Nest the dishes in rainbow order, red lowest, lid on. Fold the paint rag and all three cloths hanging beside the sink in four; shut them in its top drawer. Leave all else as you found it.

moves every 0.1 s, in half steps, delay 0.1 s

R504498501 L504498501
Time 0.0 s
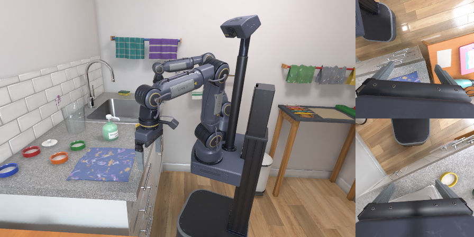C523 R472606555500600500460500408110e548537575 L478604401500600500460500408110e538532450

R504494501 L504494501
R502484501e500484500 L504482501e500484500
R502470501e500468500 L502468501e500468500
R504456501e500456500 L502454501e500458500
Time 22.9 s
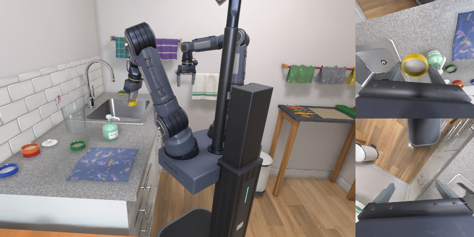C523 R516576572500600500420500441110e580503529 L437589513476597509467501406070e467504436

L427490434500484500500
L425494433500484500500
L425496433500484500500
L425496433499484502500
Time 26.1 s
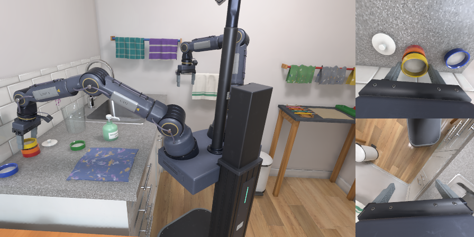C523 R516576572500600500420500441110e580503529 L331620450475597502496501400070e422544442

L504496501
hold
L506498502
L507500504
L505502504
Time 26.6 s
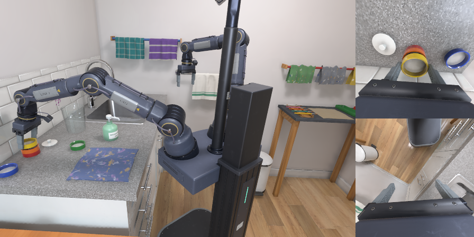C523 R516576572500600500420500441110e580503529 L331620450475597502496501400070e422543442

L504504501
L504506499
L504504499
hold
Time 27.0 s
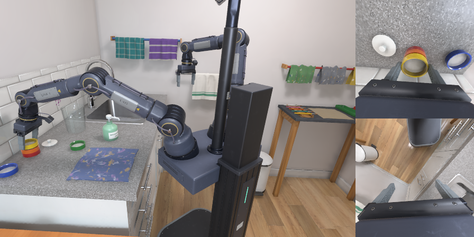C523 R516576572500600500420500441110e580503529 L332622450475597502496501400070e422543442

L502498501
hold
hold
hold
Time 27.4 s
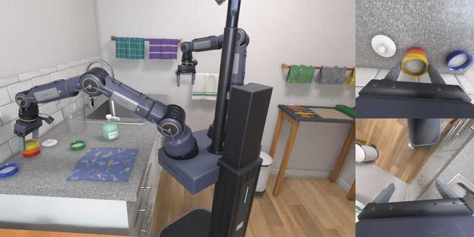C523 R516576572500600500420500441110e580503529 L332622450475597502496501400070e422544442

hold
L504496499
L506494500
hold
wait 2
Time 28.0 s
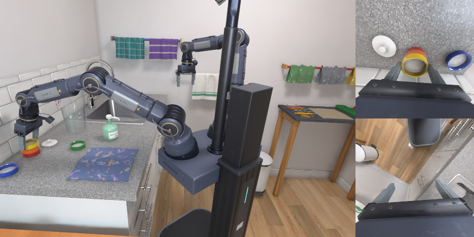C523 R516576572500600500420500441110e580503529 L332622450475597502496501400070e422543442

L502498501500500500518
hold
hold
hold
hold
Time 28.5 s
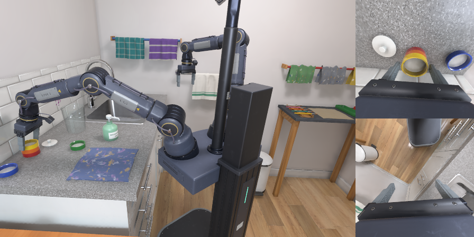C523 R516576572500600500420500441110e580503529 L332622450475597502496501400078e422543442

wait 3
L504490499500500500496
L504480499
L502468499
L506460502500500500510
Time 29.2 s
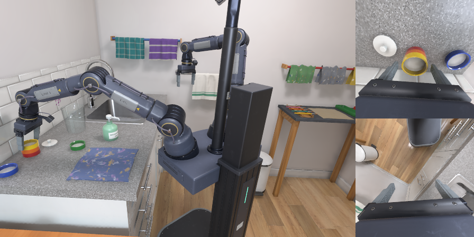C523 R516576572500600500420500441110e580503529 L332620450475597502496501400088e423542442

L519456505500500500505
L535462510
L555476518
L574490525
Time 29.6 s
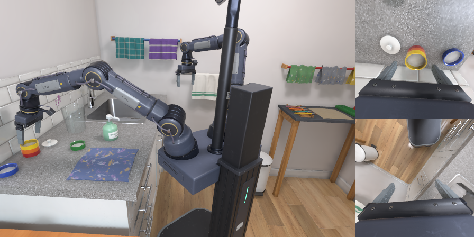C523 R516576572500600500420500441110e580503529 L335612452475597502496500400098e426536442

L582496525
L584496526
L584498528
L580498525
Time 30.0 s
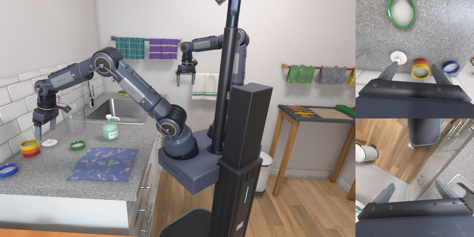C523 R516576572500600500420500441110e580503529 L352611457474597502496501400090e437523441

L578506524
L573514523
L565528521
L553536517500500500500
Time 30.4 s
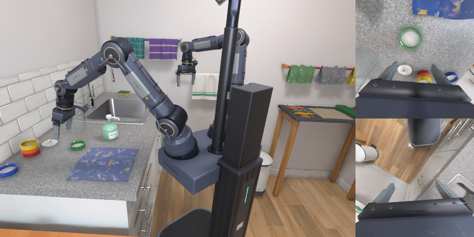C523 R516576572500600500420500441110e580503529 L366612462475597502496500400090e446515441

L540538513
L529534508
L521526506
L513516504
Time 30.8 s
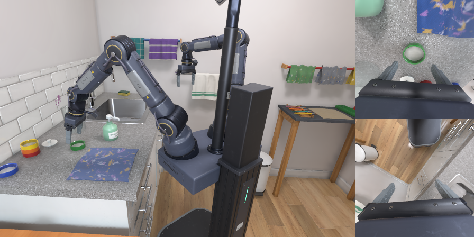C523 R516576572500600500420500441110e580503529 L377621466474597501496500400090e448514442

L508508502
hold
L502498499
hold
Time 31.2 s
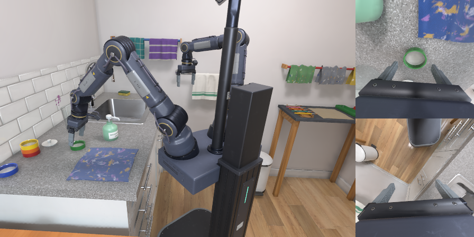C523 R516576572500600500420500441110e580503529 L378624467475597502496500400090e447515443

hold
hold
hold
L501500498
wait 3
L502506501
L502516501500500500496
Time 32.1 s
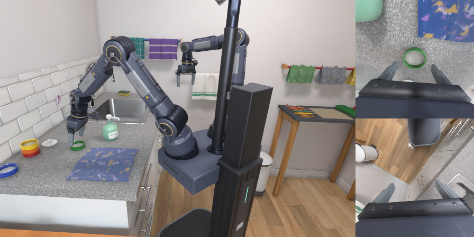C523 R516576572500600500420500441110e580503529 L378624466475597502496501400090e447515443

L502526499
L502532499
L502530499
L502520501
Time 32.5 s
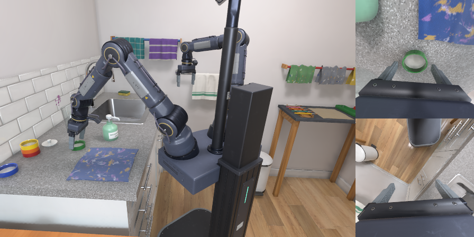C523 R516576572500600500420500441110e580503529 L378628467475597502496500400090e444517445

L502508501
hold
hold
L502498499500500500496
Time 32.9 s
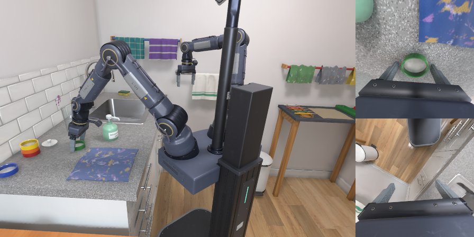C523 R516576572500600500420500441110e580503529 L378632467475597501496500400086e443518446

hold
L502498499500500500496
hold
L502498501499500502496
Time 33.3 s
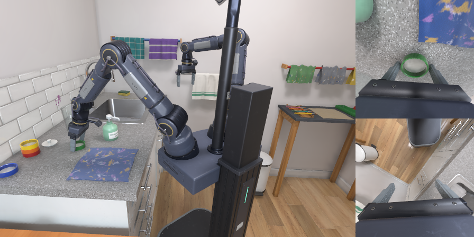C523 R516576572500600500420500441110e580503529 L378632467475597501496500400078e443518446

hold
L502498499500500500496
hold
L501498498500500500496
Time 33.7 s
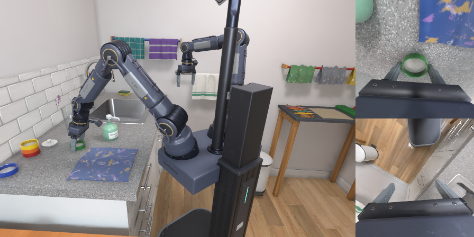C523 R516576572500600500420500441110e580503529 L378632467474597501496500400070e443518446

hold
L502498501500500500496
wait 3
L501488498
L499478496
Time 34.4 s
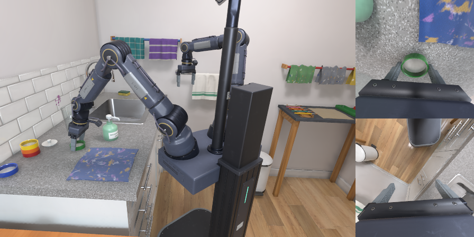C523 R516576572500600500420500441110e580503529 L378632467475597501496500400070e443518446

L497462495
L495450495
L490436493
L486428492
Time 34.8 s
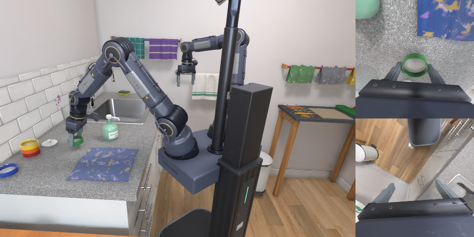C523 R516576572500600500420500441110e580503529 L377624466475597501496500400070e446516444

L476430489
L465442486
L450462479
L436474476
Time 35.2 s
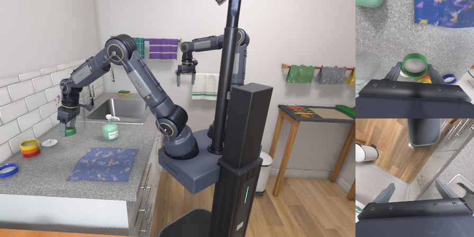C523 R516576572500600500420500441110e580503529 L371611464475597501496500400070e449513440

L429486473e456532500
L420492473
L419496471
L420496473
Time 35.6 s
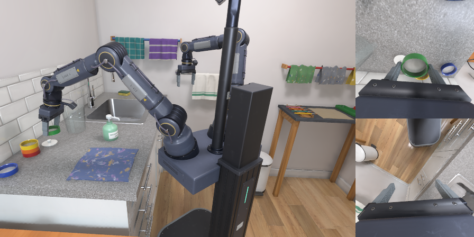C523 R516576572500600500420500441110e580503529 L354608458475597501496500400070e441520441

L422496474
L428496475
L443500480
L460506487
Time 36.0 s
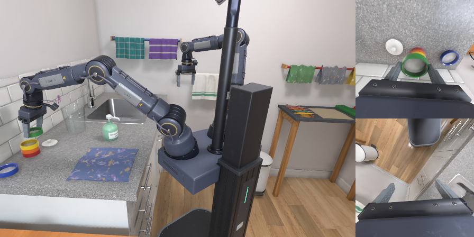C523 R516576572500600500420500441110e580503529 L339608453475597501496500400070e429532442

L476510491
L487512494
L495516496
L499518498
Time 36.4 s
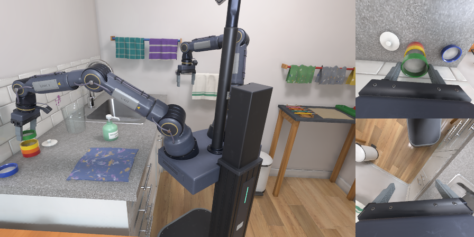C523 R516576572500600500420500441110e580503529 L332610450475597501496500400070e424540442

L500518500
L502516501
L504508499
hold
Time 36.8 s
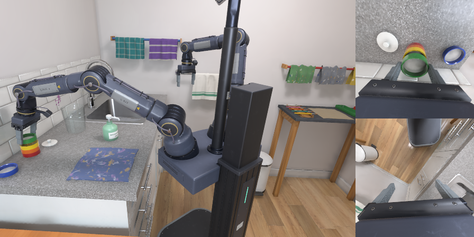C523 R516576572500600500420500441110e580503529 L331615450475597501496500400070e423542442

hold
L502496501
hold
hold
L504502501
